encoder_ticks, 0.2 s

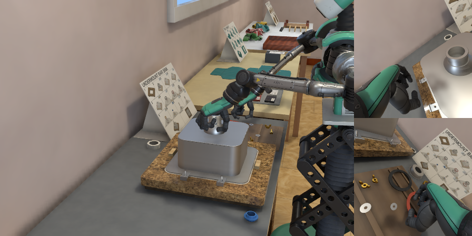R joints 71 69 -101 123 31 -40 55, 412 -179 820, 1 0 -100, 90 43 1, 13, tips 17 27 107, 17 67 108, 6 44 74, -10 40 66, -21 39 59. L joints 100 103 -100 124 67 -55 34, 419 412 990, 0 0 -100, -100 -9 0, 13, tips 17 -27 106, 17 -67 107, 7 -43 74, -9 -40 66, -21 -39 60. Torso joints 289. Base. Camera 144 1618 1513, 29 -89 -36, -95 -31 0
2856,2834,894,3446,2399,1592,2670,13,17,27,107,17,67,108,6,44,74,-10,40,66,-21,39,59,3190,3217,913,3463,2812,1425,2431,13,17,-27,106,17,-67,107,7,-43,74,-9,-40,66,-21,-39,60,289,0,0,2048

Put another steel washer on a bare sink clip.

2853,2936,869,3446,2453,1696,2550,14,17,28,107,17,67,108,6,44,74,-10,41,66,-21,40,59,3190,3217,913,3463,2811,1424,2431,13,17,-27,107,17,-67,107,7,-43,74,-9,-40,66,-21,-39,60,289,0,0,2048
